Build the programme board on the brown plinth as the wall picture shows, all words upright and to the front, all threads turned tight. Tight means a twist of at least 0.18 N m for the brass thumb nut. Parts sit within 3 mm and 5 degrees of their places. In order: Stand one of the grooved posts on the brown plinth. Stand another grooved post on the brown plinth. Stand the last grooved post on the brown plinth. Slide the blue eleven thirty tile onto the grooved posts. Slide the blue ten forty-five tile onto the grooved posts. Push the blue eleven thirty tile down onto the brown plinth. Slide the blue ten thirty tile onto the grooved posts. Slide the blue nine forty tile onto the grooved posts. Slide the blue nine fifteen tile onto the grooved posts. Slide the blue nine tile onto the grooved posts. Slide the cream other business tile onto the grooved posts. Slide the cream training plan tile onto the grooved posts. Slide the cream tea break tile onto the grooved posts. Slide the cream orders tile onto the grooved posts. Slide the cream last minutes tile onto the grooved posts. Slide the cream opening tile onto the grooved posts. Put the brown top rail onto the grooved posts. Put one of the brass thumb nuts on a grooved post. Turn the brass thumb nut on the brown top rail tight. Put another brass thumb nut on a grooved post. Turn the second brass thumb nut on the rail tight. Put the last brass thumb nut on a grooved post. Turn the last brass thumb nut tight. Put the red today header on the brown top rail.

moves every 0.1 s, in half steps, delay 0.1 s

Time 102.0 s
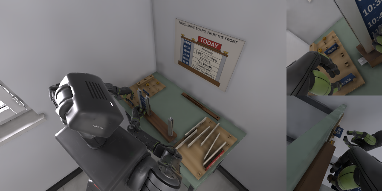C547 R473723417573524564434499575000t515538624i516556626m506544574r490540566l478539560e507695315 L445726443507600504420508441014t515468624i524440626m506439625r490460566l479461560e358650401

L500530498
L500516498
hold
hold
L502496496t500495500i500505500m500504500
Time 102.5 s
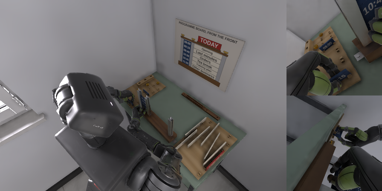C547 R473723417573524564434499575000t515538624i516556626m506544574r490540566l478539560e507695315 L445731443507600504420508441013t515468624i524440626m506439625r490460566l479461560e359653400

hold
Lt500495500i500506500m500505500
Rt499500499 Lt500495500i500506500m500505500
Lt500499500i500502499m500505500
Li499503499m500501500
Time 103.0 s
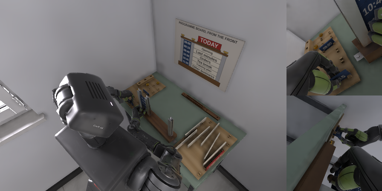C547 R473723417573524564434499575000t515538624i516556626m506544574r490540566l478539560e507695315 L445731443508600504420508441003t515463625i524446626m507445626r490460566l479461560e359653400

Lt500493498i499504499m500501499r500500499l500500499
Lt501488496i499506498m500502498r500500497l500500497
Lt501486495i499507497m499504497
Rt499500501 Lt501488496i498507497r500500497l501500497
Lr500500497l501500498
